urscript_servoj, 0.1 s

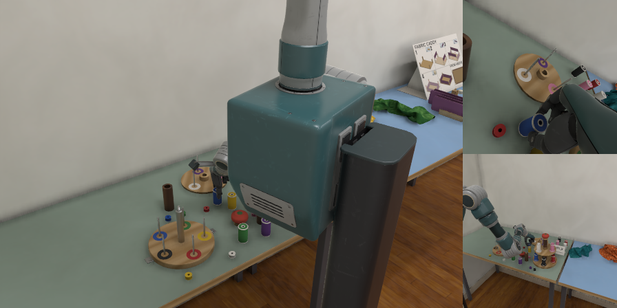R joints 6 25 -9 89 -2 -66 52, 521 -327 52, -1 0 -100, 79 -61 -1, 13, tips 15 27 124, 16 66 125, 6 44 70, -10 40 62, -21 39 56. Torso joints 868. Base. Camera -274 576 885, 55 -67 -50, -78 -63 -1
servoj([0.1010, 0.4419, -0.1642, 1.5518, -0.0428, -1.1543, 0.9037])
rq_move(220)
set_thumb([0.015, 0.027, 0.124])
set_index([0.016, 0.066, 0.125])
set_middle([0.006, 0.044, 0.070])
set_ring([-0.010, 0.040, 0.062])
set_little([-0.021, 0.039, 0.056])
set_torso([0.868])
set_base([0.000, 0.000, 0.0000])

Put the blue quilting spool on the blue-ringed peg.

servoj([0.1106, 0.4387, -0.1746, 1.6440, -0.0340, -1.2444, 0.8810])
rq_move(255)
set_thumb([0.016, 0.039, 0.122])
set_index([0.017, 0.054, 0.122])
set_middle([0.006, 0.044, 0.067])
set_ring([-0.010, 0.040, 0.059])
set_little([-0.020, 0.039, 0.054])
